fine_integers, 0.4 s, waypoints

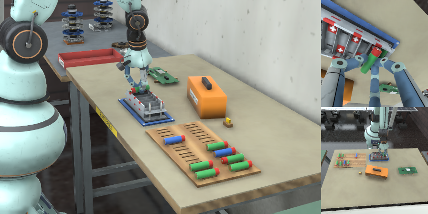R 362 65 72, 10 16 -98, 1 99 16, 10, tips 0 -24 147, 5 5 146, -6 5 146. Base. Camera -205 -1324 629, 39 83 -39, 91 -42 2
36215,6488,7163,219,30326,2418,1009,0,-2435,14696,531,476,14616,-609,465,14558,0,0,0

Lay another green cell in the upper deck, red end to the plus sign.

35938,6540,6585,156,30444,2412,46,0,-1182,14156,-735,-480,13710,550,-382,13717,4,-3,-1
